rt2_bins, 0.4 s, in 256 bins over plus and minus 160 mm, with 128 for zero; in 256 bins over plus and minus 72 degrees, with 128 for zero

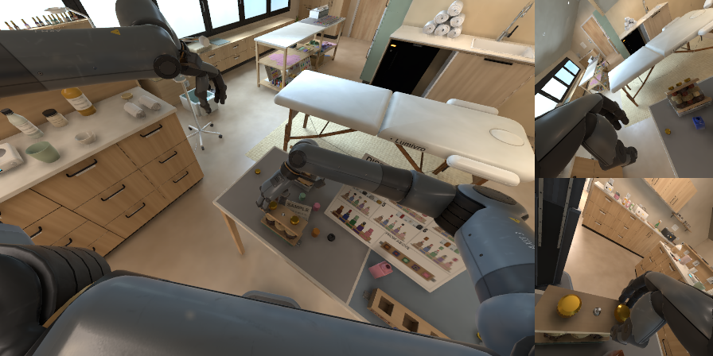R 428 42 1023, 1 0 -100, -59 81 -1, 40, tips 16 18 123, 26 75 124, 6 75 125, -13 40 66. L 580 252 1293, 0 0 -100, -97 24 0, 41, tips 17 -18 123, 26 -75 124, 6 -75 124, -13 -40 67. Base. Camera 124 13 1575, 60 10 -79, 17 -99 0

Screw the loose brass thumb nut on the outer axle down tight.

0 129 128 128 128 128 193 148 128 128 128 128 128 128 128 128 128 128 128 128 128 128 128 128 128 128 147 128 128 128 128 128 128 128 128 128 128 128 128 128 128 128
